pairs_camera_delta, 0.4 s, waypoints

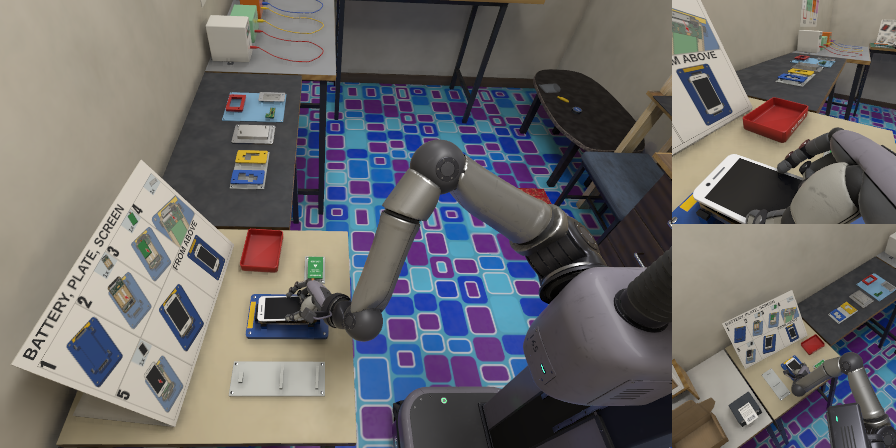R -97 172 832, -74 46 48, -5 -76 65, 27, tips 13 13 105, 13 67 105, 5 38 53, -8 36 47. Base. Camera 802, 4 -65 -76

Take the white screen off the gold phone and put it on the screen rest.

position x=+21 y=+59 z=-56 rotation rx=-0.5 ry=+0.0 rz=+1.7 grip=-15 thumb thumb_x=+1 thumb_y=+14 thumb_z=-2 index index_x=+1 index_y=-13 index_z=-2 middle middle_x=+0 middle_y=+0 middle_z=+0 ring ring_x=+0 ring_y=+0 ring_z=+0
